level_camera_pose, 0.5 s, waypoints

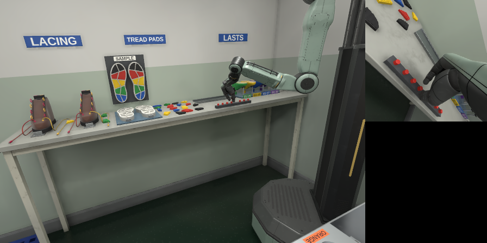R 302 244 1172, 33 93 19, -40 -5 92, 9, tips 20 36 149, 21 76 150, 8 52 89, -13 49 79. Base. Camera 1111, -2 31 95, 100 7 0
R575561543533593519460495592009t500500500i500500500m500500500r500500500 B500500500

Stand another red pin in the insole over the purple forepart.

R575564543533593519460495592000t500507500i501492500
